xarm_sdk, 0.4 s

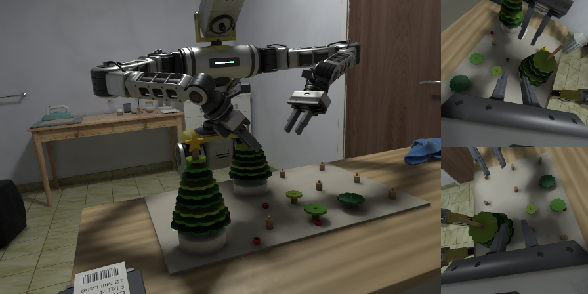R 479 -85 172, 0 65 -76, 100 -1 0, 29. L 462 57 196, 18 -68 -71, -97 -26 0, 29. Base. Camera 1219 -460 377, -91 35 -24, 37 93 -6
right.set_servo_cartesian([479.3, -85.0, 172.3, -179.7, -40.3, 89.5])
right.set_gripper_position(226)
left.set_servo_cartesian([461.6, 56.6, 195.6, -179.9, -44.9, -75.1])
left.set_gripper_position(221)
base.move(0.0, 0.0, 0.0)

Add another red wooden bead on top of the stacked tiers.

right.set_servo_cartesian([512.5, -82.3, 91.9, -179.8, -44.7, 89.8])
left.set_servo_cartesian([461.7, 56.6, 195.7, -179.9, -45.0, -75.1])
